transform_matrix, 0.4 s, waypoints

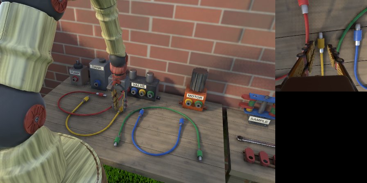R 627 19 40, 5 0 -100, -8 -100 0, 36. Base. Camera -181 -309 693, 81 24 -54, 31 -95 4
matrix: 0.996 -0.075 0.053 0.627 -0.075 -0.997 -0.005 0.019 0.053 0.001 -0.999 0.040; gripper: 0.036
base: 0.000 0.000 0.000

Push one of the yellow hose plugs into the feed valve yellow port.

matrix: 0.996 -0.075 0.052 0.628 -0.075 -0.997 -0.006 0.019 0.052 0.002 -0.999 0.025; gripper: 0.009
